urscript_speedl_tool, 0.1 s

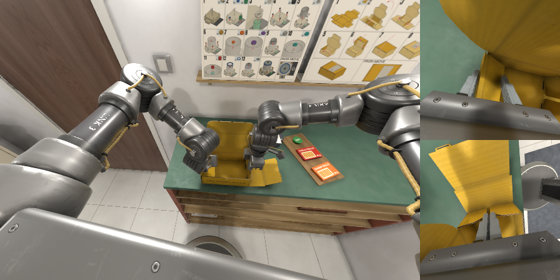R 181 558 320, 0 100 0, -10 0 -100, 3. L -12 575 358, 15 85 50, 99 -12 -8, 48. Base. Camera 624, 0 76 65, 100 0 0

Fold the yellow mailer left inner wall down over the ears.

speedl(in_tool([0.000, 0.000, 0.000, 0.00, 0.00, 0.00]), a=5) # right
rq_move(240) # right
speedl(in_tool([-0.006, -0.019, 0.027, 0.21, 0.13, 0.12]), a=5) # left
rq_move(172) # left
set_base([0.000, 0.000, 0.00])
